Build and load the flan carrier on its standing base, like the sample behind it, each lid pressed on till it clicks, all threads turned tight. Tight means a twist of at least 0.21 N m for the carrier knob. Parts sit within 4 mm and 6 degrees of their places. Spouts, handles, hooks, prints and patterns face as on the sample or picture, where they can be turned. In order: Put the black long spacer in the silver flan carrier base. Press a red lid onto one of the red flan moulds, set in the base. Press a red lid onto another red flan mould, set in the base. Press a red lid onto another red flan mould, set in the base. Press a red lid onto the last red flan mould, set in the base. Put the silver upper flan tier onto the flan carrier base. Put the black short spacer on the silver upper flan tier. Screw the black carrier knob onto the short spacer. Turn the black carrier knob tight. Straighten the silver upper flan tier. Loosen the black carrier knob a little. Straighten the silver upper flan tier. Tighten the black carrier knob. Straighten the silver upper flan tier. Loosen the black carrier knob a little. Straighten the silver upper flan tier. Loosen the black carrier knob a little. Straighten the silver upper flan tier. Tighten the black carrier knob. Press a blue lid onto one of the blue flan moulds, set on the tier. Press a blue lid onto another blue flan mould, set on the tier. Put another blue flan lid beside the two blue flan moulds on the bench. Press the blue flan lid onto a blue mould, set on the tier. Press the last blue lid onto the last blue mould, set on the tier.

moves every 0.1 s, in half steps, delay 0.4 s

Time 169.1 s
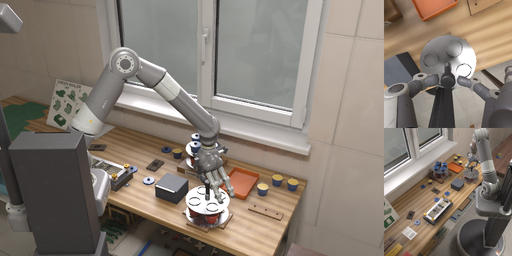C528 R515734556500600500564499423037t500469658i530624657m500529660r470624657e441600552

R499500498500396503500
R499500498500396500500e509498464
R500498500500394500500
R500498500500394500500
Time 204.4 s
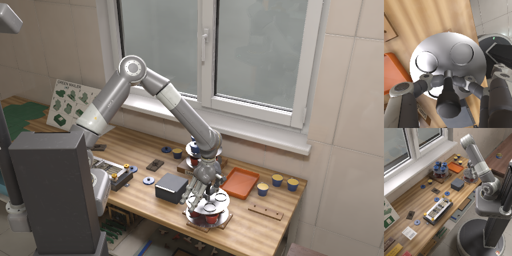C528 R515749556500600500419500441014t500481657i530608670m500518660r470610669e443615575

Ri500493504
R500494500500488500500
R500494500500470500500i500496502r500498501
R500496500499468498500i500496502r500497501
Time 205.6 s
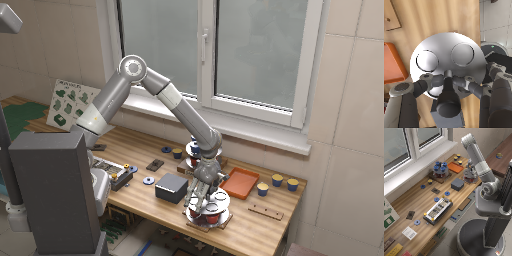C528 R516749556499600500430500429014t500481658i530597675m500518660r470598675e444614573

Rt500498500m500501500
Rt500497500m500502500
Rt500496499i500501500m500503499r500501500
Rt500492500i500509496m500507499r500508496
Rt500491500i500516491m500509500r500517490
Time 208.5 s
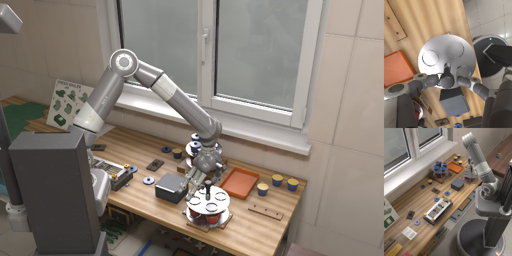C528 R515736556500600500420500440036t500469658i530625657m500529660r470623659e437608571

R500500500500414500500
R500500500500414500500
R499500498500420500500
R500498500501450502500
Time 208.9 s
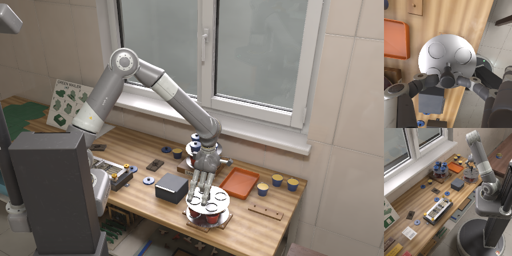C528 R515736556500600500469500405036t500469658i530625657m500529660r470623659e438605564

hold
R498500501500498500500
hold
R500500500
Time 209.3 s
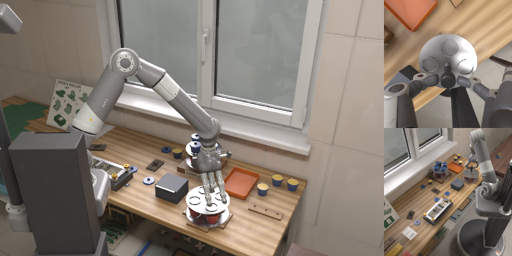C528 R515736556500600500533499406036t500469658i530625657m500529660r470623659e440602557

hold
hold
Rt500505500m500495500r500502498
hold
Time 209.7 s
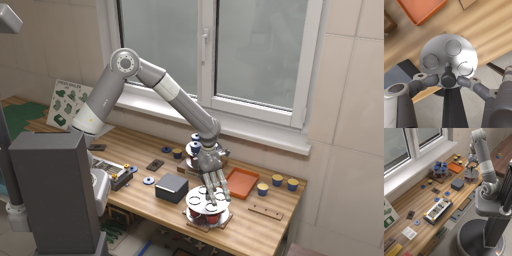C528 R515736556500600500540500408036t500469658i530625657m500529660r470623659e440602556

Rm500495500
Rt500503500m500501500
Rt500499500m500501500
Rt500506496i500498502m500486493r500501499
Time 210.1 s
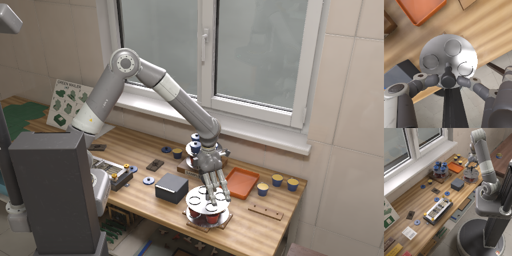C528 R515736556500600500540500408034t500470658i530625657m500528660r470623659e440602556

Rt500514492i500494505m500472485r500498502
Rt500521488i500492507m500464477r500494505
R498498501500520500500i500492506m500467479r500492506
R498498501500556500500t500522488i500492506m500466478r500491506
R498498501500580500500i500492506r500493505
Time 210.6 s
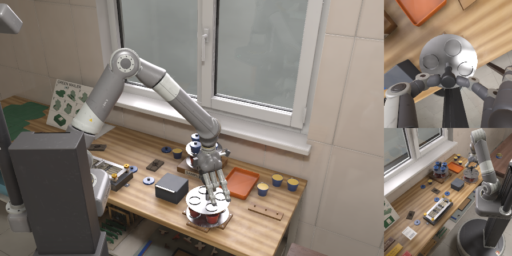C528 R515736556500600500540500408027t500474658i530624657m500525660r470621660e440602556

R498498501500588500500i500492505r500492505e492508527
R500498500500590500500i500492505r500492505
R499498498500590500500
R499498498499588498500i500493504r500495503
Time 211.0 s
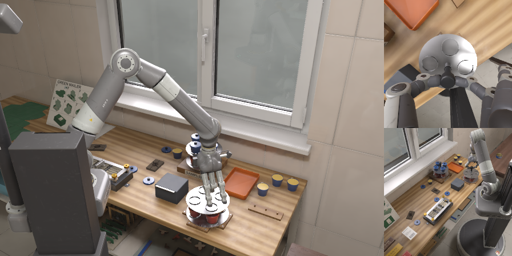C528 R515736556500600500521500402023t500475657i530615665m500522659r470613667e440603559

R499498498500588500500
R499498498500570500500i500495503r500497502
R500500497500534500500
hold
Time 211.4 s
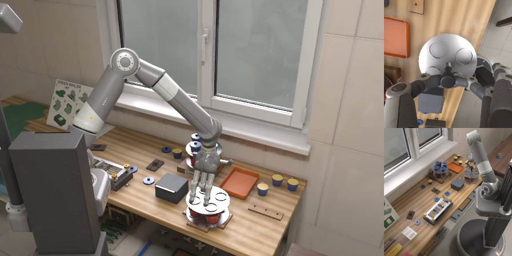C528 R515736556500600500455500411023t500475657i530606671m500522659r470604672e438605566

Ri500499500m500467479r500500499
hold
R501500494500504500500i500499500r500500499
R501500494500508500500i500497501r500496502
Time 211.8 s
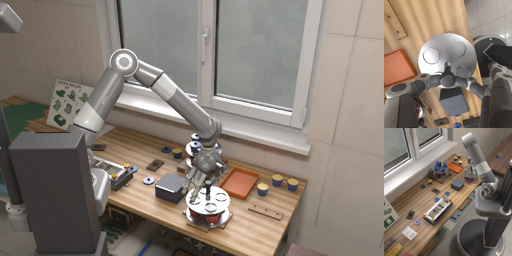C528 R515736556500600500419500441022t500475657i530600675m500521659r470601674e437609572

R501500494500508500500
hold
hold
R499500496500460500500
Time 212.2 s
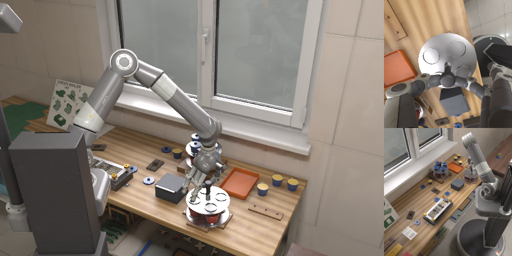C528 R515736556500600500419500441022t500475657i530598675m500521659r470600674e437609572

R498500497500416500500
R498500497500400500500
R499500498500398500500t500520488i500498501m500469481r500498500
R499500498500398500500t500521488
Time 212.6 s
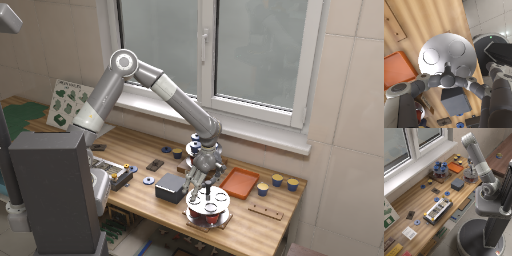C528 R515736556500600500418500443022t500475657i530596676m500521659r470596676e437609572

R499500498500398500500t500518490m500471484
R500500500500398500500t500520488m500468480e513484452
R500500500500398500500t500521487m500467479
R501500502503398500500
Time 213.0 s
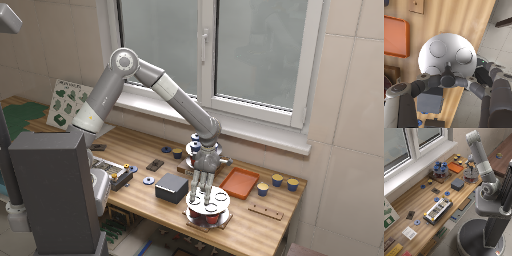C528 R515736556500600500473500404022t500475657i530596676m500521659r470595676e438605564

R500500503501398502500
R500500503500400500500r500501500
R500500503500400500500
R498500504501400502500
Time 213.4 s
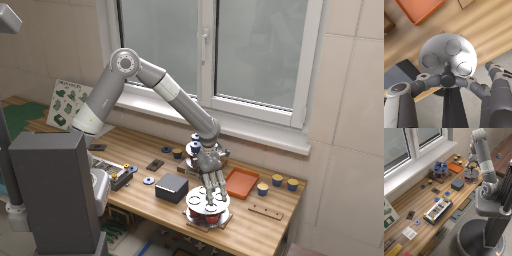C528 R515736555500600499548499413022t500476657i530594677m500521659r470594676e441601555

R500500503501398502500
R497500502500398500500
R497500502500400500500
R497500502498400501500
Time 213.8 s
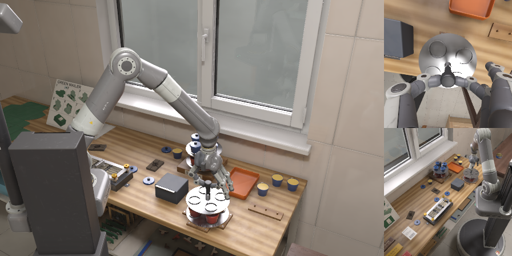C528 R515736555501600499596499472022t500476657i530594677m500521659r470595676e443600547

R497502502498406501500
R496502501501442502500
R494500499501480502500
R494502499
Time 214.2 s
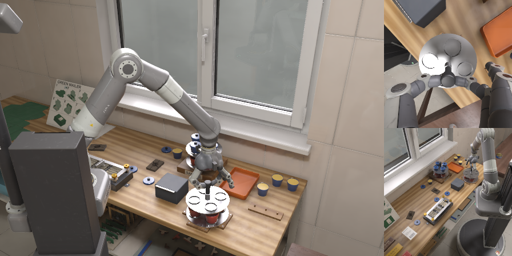C528 R516736555501600500588499547022t500476657i530594677m500521659r470595676e444599540

hold
Rt500516491m500473485
Rt500506497m500490496
Rt500499500m500499500
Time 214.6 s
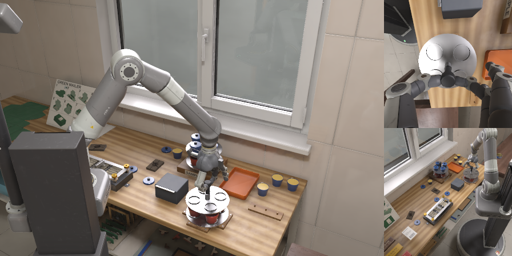C528 R516735555501600500558499581022t500476657i530594677m500521659r470595676e446599537

Rt500498500m500501500
Rt500497500m500501500
Rt500496500m500502500
R496502501t500494500i500515492m500504500r500514492
Rt500496500i500519489m500505500r500517491
Rt500498501i500519488r500517490
